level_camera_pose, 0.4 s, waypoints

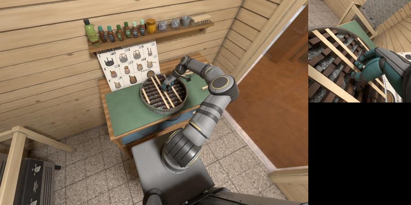R 89 626 530, -4 100 2, -94 -3 -35, 19, tips 13 23 104, 21 55 105, 6 55 105. Base. Head -22 56. Camera 720, 0 83 55, 100 0 0
R522656382496600502406497465019t500500500i500500500m500500500 B500500500 E500500

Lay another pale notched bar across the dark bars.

R550654389494600503401493513019t500499500i500499500
